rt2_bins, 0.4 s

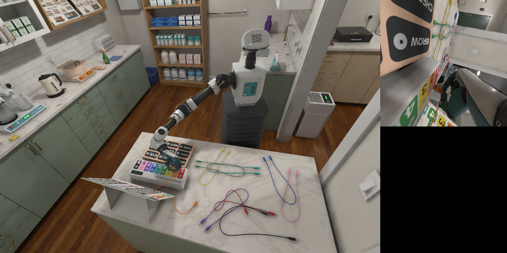R 550 -529 975, 87 -1 -48, 1 100 0, 0, tips 17 40 106, 19 54 108, 6 45 62, -10 43 56, -22 42 51. Base. Camera 1152 -338 1898, -73 -7 -68, -1 100 -9

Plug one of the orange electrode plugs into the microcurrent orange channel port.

0 150 131 129 128 155 129 255 128 128 128 128 128 128 128 128 128 128 128 128 128 128 128 128 128 128
